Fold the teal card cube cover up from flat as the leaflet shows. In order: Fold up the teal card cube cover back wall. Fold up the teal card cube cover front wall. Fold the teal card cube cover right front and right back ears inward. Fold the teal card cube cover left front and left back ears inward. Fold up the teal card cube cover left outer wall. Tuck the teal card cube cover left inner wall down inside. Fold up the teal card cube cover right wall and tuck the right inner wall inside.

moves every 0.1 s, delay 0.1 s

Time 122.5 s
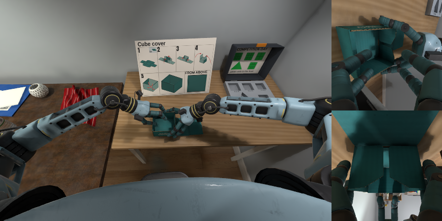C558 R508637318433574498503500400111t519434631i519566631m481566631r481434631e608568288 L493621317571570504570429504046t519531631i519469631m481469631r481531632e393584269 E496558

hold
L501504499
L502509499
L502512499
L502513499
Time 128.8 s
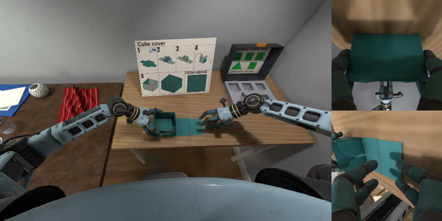C558 R550638320429571497571571498026t519479631i519522631m481522631r481478631e623561265 L490638318566575503496499600111t519564631i519436631m481436631r481563632e396590266 E496558

R501501499502499500500t499500500i500499500m500499500r500501500 Lt500488504i500519505m500519505r500482505
Rt500498501i500502501 Lt500488503r500482504
Li500518504r500482504
hold
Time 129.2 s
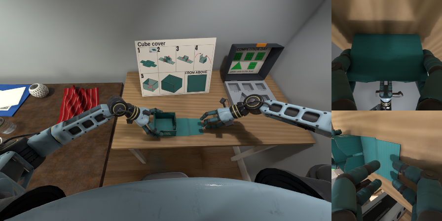C558 R550639320429571497571571502020t518481631i519517630m481518630r481482631e623561265 L490638318566575503496499600106t519561632i519439632m481440633r481561633e396590266 E496558

hold
R500501498 L500495499t500481504i500530504m500529504r500470504
R500502498 L500489499t500475503i500540502m500538502r500461502
R500503498500501500500 L499483499t500474503i500541502m500539502r500460502
R499504498 L499480499m500539502
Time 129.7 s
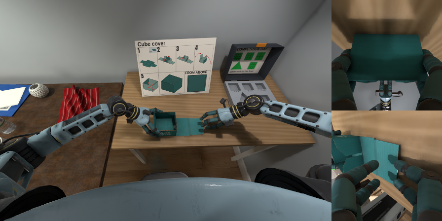C558 R550639320429571498571571502023t519480631i519519631m481520631r481480631e623561265 L490637318566575503496499600103t519560632i519440633m481441633r481560633e396590266 E496558

R497503499 L499481499
R494502499 L500484500
R487501499
R479499499 L500495499
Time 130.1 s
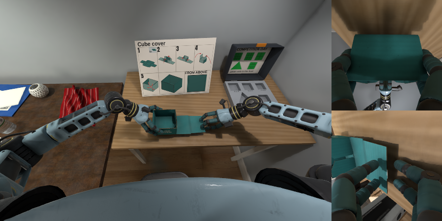C558 R550641320429571498571571502023t519480631i519519631m481520631r481480631e623562265 L490631318566575504496499600102t519559632i519441633m481441633r481559633e395588267 E496558

R471495498e495501513
R467490498e494502514 L499500499
R468487498500500501500 L499505499
R471485498500500502500t500498500i500503500m500503500r500497500 L499511499
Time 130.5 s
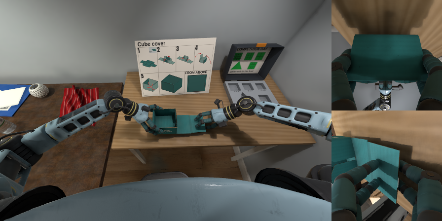C558 R542640319429571498571571502023t519480631i519519631m481520631r481480631e622563268 L490630318566575503496499600102t519559632i519441633m481441633r481559633e395588267 E496558

R474484499500500504500 L500517499
R475482499500500505500t500495500i500506500m500505500r500495500 L500520499
R474477499500500507500m500504500r500496500 L500519499
R471471498500500508500t500495500i500505500m500505500r500495500 L499515499
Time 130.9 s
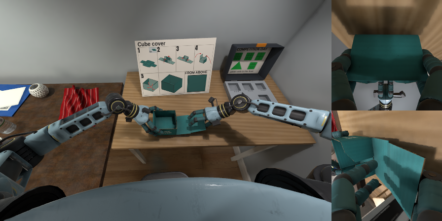C558 R534635319427569498569573502029t519477631i519523631m481523631r481477631e621563271 L490634318567575503496499600102t519559632i519441633m481441633r481559633e395589267 E496558

R467465498500500508500t500496500i500504500m500505500r500496500 L499510499
R464463498500500508500t500496500i500504500m500506500r500495500
R461465498500500508500t500497500
R459470498500500507500m500501500
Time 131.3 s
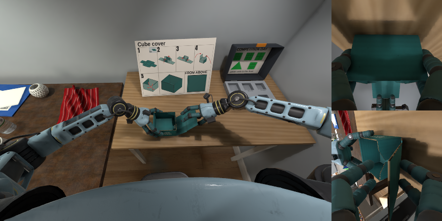C558 R524626319422563498563578501041t519472631i519529631m481530631r481472631e620563273 L490638318567574503496499600102t519559632i519441633m481441633r481559633e396590266 E496558

R461478498
R465487499t500501500r500501500 L499501499
R472496499500500499500t500506499i500492499m500492499r500508499
R478503499500500495500t500507498i500490498m500490498r500510498e486498522
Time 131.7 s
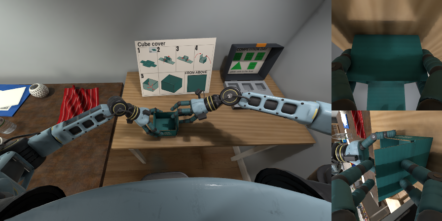C558 R512618319419558498558581501044t519470631i519531631m481531631r481470631e617564278 L490638318567574503496499600102t519559632i519441633m481441633r481559633e396590266 E496558

R483507498500499489500t500507499i500488498m500489498r500511498e485493524
R487510498500499483500t500507499i500488498m500490498r500510498 Lt499475503i501540502m501537502r501460502
R492510498500500480500t500507499i500489498m500490498r500510498
R495509499501500478500t500508498i500490497m500490497r500510497
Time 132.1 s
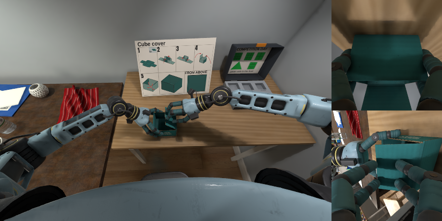C558 R506619318424565497565576502024t519479630i519520629m481520629r481482629e612563285 L490638318567575503496499600102t519559632i519441633m481441633r481559633e396590266 E496558

R498507499501500477500t500508498i500491497m500490497r500510497
R500506500501500477500t500496502i500508503m500506503r500492503
R502504500501500479500i500512505
R504502500501500482500t500489503i500519505m500514504r500485504
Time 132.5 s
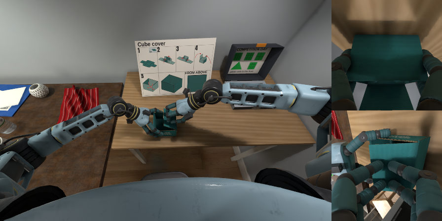C558 R506623318442581498581558502008t519486629i519511627m481511627r481490628e606560292 L490638318567575503496499600102t519559632i519441633m481441633r481559633e396590266 E496558

R505501500501500486500t500493501i500517503m500511502
R505501499500500490500t500494500i500516501r500493500
R505502499500500493500t500493500i500508500m500506500r500494500
R506502499500500495500t500493500i500502500m500505500r500494500
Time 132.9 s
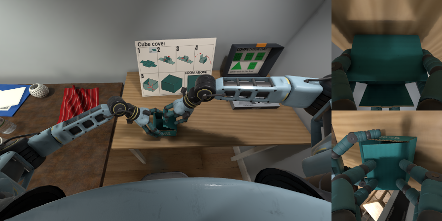C558 R507623319456590499590544502039t519475631i519530632m481525631r481476631e602557296 L490638318566575503496499600102t519559632i519441633m481441633r481559633e396590266 E496558

R507503499500500498500t500491500i500500499m500506500r500493500 L500501499
R507504499500500502500t500491499i500502499m500507500r500493500
R507506499500500507500t500491499i500503499m500506500r500494500
R506507500500500512500i500503500 Li501540502m501537502r501461502
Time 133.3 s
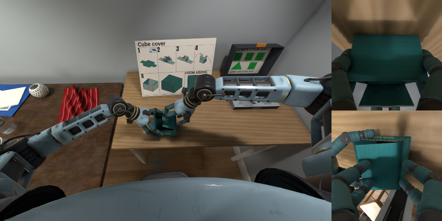C558 R510624318459591499591541502051t519465631i519533631m481531631r481468631e603557296 L490638318567575503496499600102t519559632i519441633m481441633r481559633e396590266 E496558

R504509500500500516500t500501500r500497500 Li501540502m501537502r501461502
R502509500500500518500t500504501 Li501540502m501537502r501460502
R501507500500500514500 Li501540502m501537502r501460502
Li501540502m501537502r501461502
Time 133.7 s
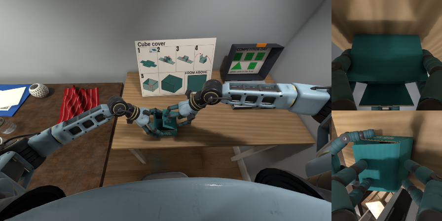C558 R511627318446584498584554502057t519462631i519536631m481535631r481464631e608560291 L490638318567575503496499600102t519559632i519440633m481441633r481559633e396590266 E496558

Li501540502m501537502r501461502
Li501540502m501537502r501460502
Rt500501500 Li501540502m501537502r501460502
Li501540502m501537502r501460502
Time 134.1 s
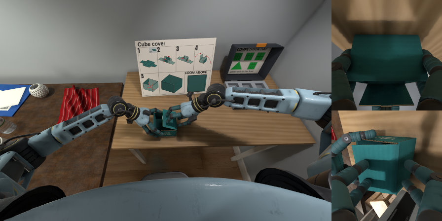C558 R511628319440580498580560502055t519464631i519536631m481535631r481464631e610561289 L490638318566575503496499600102t519559632i519440633m481441633r481559633e396590266 E496558

Rt500504500i500497500m500497500r500504500 Li501538502m501535502r501462502
R499502499500501501500t500505499i500492499m500492499r500508499 Lt499477504i501537503m501533503r501464503
R498505499t500511498i500483497m500483497r500517497 Lt499478504i501535503m501532503r501465503
R498509499500500499500t500517496i500474493m500474493r500526493 Li501534503m501531503r501466503
R499512499500500495500t500519495i500473491m500473491r500528491 Lt499479503i501534503m501530503r501467503
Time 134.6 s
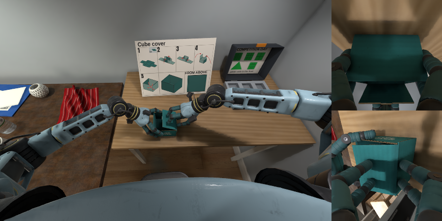C558 R510629319440580498580561502037t519472630i519525630m481525630r481474630e610562288 L490638318566575504496499600103t518559632i519440632m481441633r481559633e396590266 E496558

R497513499500500491500t500496502i500506502m500506502r500492503 Li501533503m501530503r501468503
R495512499500500488500t500493504i500510504m500510504r500486506 Li501533503m501530503r501468503
R496512499501500487500i500512504m500512504r500482506 Li501533503m501530503r501468503
R499511499501500486500t500500501i500504502m500504502r500494502e483496517 Lt500485503i501524504m501522504r501476504
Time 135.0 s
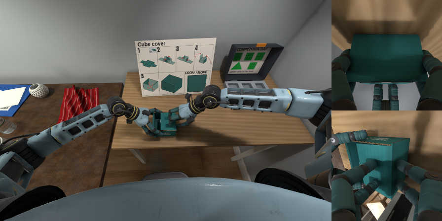C558 R510632319447585498585553502032t519476631i519524631m481524631r481477631e607562291 L490638318567575504496499600103t518559632i519440632m481441632r481559633e396590266 E496558

R501509499501500486500t500505499i500491498m500490498r500511497e484495516 Lt500495501i500508502m500507502r500492502
R502507499500500487500i500489497e484495515 L501500499t500501500i500499500m500499500r500501500
R503506499500500488500t500505498i500490497m500490497r500511497e485496513 L501500499t500503500i500497500m500498500r500503500
R504506499500500489500t500504499i500493498m500493498r500508498 Lt500503501i500498500m500498500
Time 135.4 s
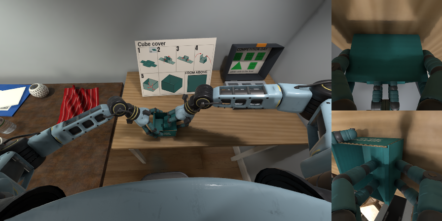C558 R511635319460592499591540502024t519479630i519520630m481520630r481480630e602561296 L490638318566575503496499600108t518562631i519437631m481438632r481562632e396590266 E496558

R504507499501500490500 Lt500501501r500501500
R504509499501500490500t500503499i500495499m500494498r500508498
R503510499500500490500t500504499i500494499m500494498r500508498 Lm500501501
R502510499500500490500t500505500i500494499m500493499r500509498 Li500501501
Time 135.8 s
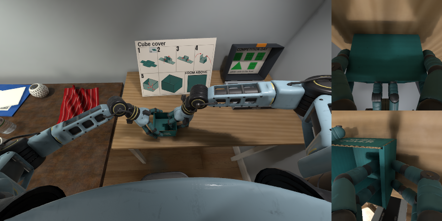C558 R513638319470595499595530502014t519483629i519514628m481514628r481486629e599560299 L490638318567575503496499600112t518564632i519435631m481436632r481564632e396590266 E496558

R501509499500500489500t500505499i500493498m500493498r500509497
R500510499500499488500i500494498m500493498r500511496 Lt500503498i500497499m500498499r500503498
R500512499500499487500t500506498i500494498m500493498r500513495 Lt500505497i500495497m500496497r500505497
R500514499500500487500i500492497m500492497 Lt500507496i500493496m500492496r500508496
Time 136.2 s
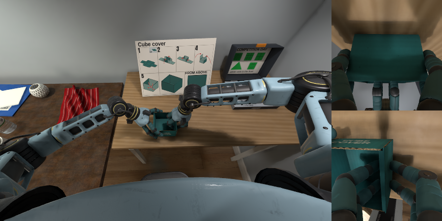C558 R513639319481598499598519502009t519485629i519511628m481511628r481486629e594560302 L490638318567575503496499600112t518566631i519434631m481435631r481565631e396590267 E496558

R500515499500500487500t500507498i500491497m500491497r500515495 Lt500506497r500506497
R500517499500500486500t500508497i500490496m500489496r500516494 Lt500503498
R500518499500500487500i500489496r500517494
R501518499500500488500t500509497i500487495m500487495r500518493
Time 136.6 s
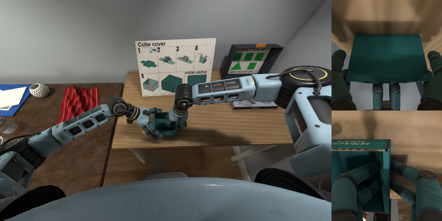C558 R512640320494600500600506502009t519486628i519511628m481511628r481486628e587560307 L490638319567575504496499600112t518572627i519428628m481428628r481572628e397590267 E496558

R501519498500500491500t500509497i500486494m500485494r500518493
R502519498499500493500t500509497i500484493m500484493r500519493
Rt500510497i500483492m500482492r500519492
Rt500510497i500481492m500481492r500520492
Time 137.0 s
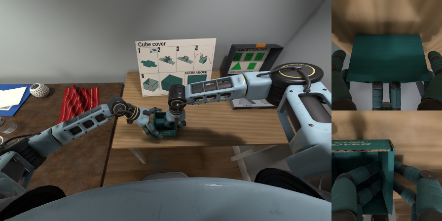C558 R512640320503600501600497502008t519487627i519512628m481512628r481488627e582559309 L491638319567574504496499600112t518572627i519428628m481428628r481572628e397591267 E496558

R501501501500500500500t500510496i500480490m500479490r500521491 L501501501
hold
hold
hold
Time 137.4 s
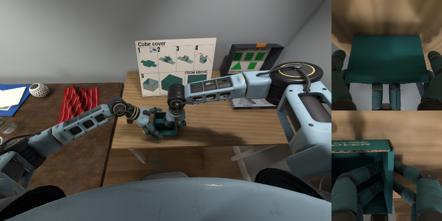C558 R512639319504600500600496502002t519491626i519509627m481510627r481492626e581559308 L490638318567575503496499600112t518572627i519428628m481428628r481572628e396590266 E496558

Rt500507498i500485493m500483492r500516493
Lt500497502i500503502m500503501r500497502
R500500499m500483491r500516492 Lt500498501i500507503m500509504r500494503
R500498499t500506498i500488494m500486493r500513494 Lt500499501i500504502m500506503r500497502
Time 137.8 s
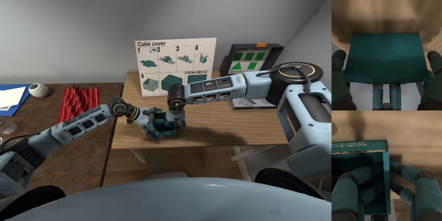C558 R512640319504600500600496502001t519491627i519508627m481509628r481492627e581559308 L491638318567575503496499600112t518571628i519429628m481429628r481571628e396590266 E496558

R500496499t500502499i500495498m500494498r500505498 Lt500497502i500504502r500496502
R500494499500500501500t500499500i500501500m500501500r500499500
R501495499500500505500t500497500i500503500m500503500r500497500 Lt500498501i500499500r500499500
R501497498500500509500t500500499i500500499m500500499r500500499 Lt500495501i500508503m500510503r500491503
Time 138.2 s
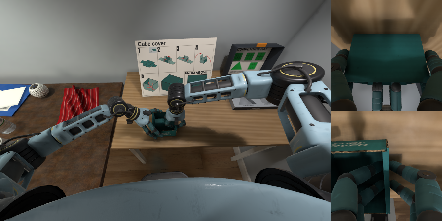C558 R512638319503600500600497502004t519490627i519510628m481511628r481491628e581558308 L491638318567575503496499600112t518568630i519433630m481434631r481567631e396590266 E496558

R502499498500500514500t500499500i500501500m500501500r500499500 Lt500487504i500521506m500522506r500478506
R502500498500500517500t500496500i500505500m500505500r500495500 Lt500499501i500501500m500499499r500501500
R502500498500500520500t500486503i500516502m500516502r500483502 Li500497499m500495498
R503499498500500521500t500491503i500511503m500510502r500489503 Lt500502500i500496499m500494498r500504499
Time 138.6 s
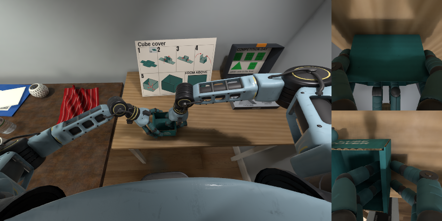C558 R512638319489599500599511502011t519486627i519514628m481515628r481487628e588559305 L490638318567575503496499600112t518565631i519436632m481437632r481564632e396590266 E496558

R504485499500500521500t500485503i500516503m500515502r500484503 Lm500496499
R505470499500500519500t500489502r500489502 Lm500499500r500501500
R503460500500500519500m500508501 Lm500501500r500499500
R501460499500500519500t500498500i500502500m500502500r500497500 Li500501500
